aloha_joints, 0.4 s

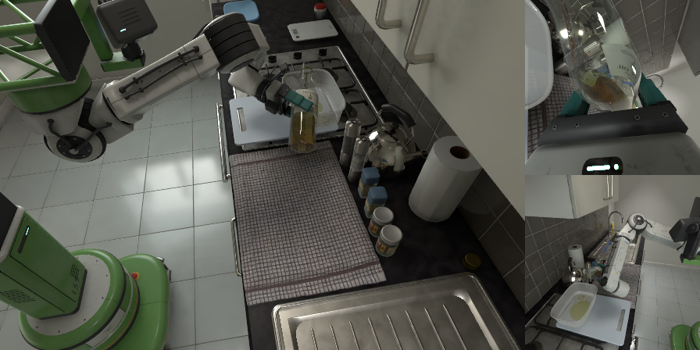R joints -3 113 -129 97 -124 110 67, 867 129 189, 72 -67 -19, -10 -36 93, 78. Torso joints 457. Camera 670 -588 796, 5 65 -76, 99 -15 -6
[-0.048, 1.969, -2.248, 1.690, -2.160, 1.917, 1.170, 0.83, 0.457]

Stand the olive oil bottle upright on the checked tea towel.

[0.080, 1.990, -2.150, 1.791, -2.184, 1.817, 1.374, 0.72, 0.457]
